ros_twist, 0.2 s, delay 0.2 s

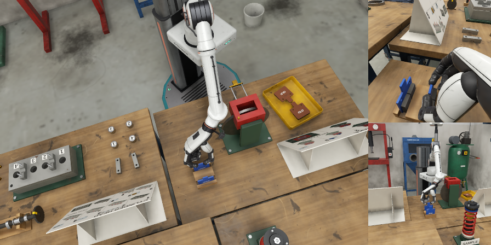R 623 -482 93, 48 -24 -85, -45 -89 0, 13, tips 24 41 155, 25 89 157, 9 62 105, -14 57 94, -30 56 85. Camera 1025 -675 1440, -42 19 -89, 63 76 -14

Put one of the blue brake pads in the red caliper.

twist: {linear: {x: 0.001, y: -0.001, z: -0.002}, angular: {x: 0.00, y: 0.00, z: 0.00}}
gripper: {position: 0.000}
thumb: {thumb_x: 0.006, thumb_y: 0.027, thumb_z: -0.013}
index: {index_x: 0.010, index_y: -0.031, index_z: -0.017}
middle: {middle_x: 0.001, middle_y: -0.001, middle_z: -0.017}
ring: {ring_x: 0.000, ring_y: 0.005, ring_z: -0.016}
little: {little_x: -0.002, little_y: 0.000, little_z: -0.015}
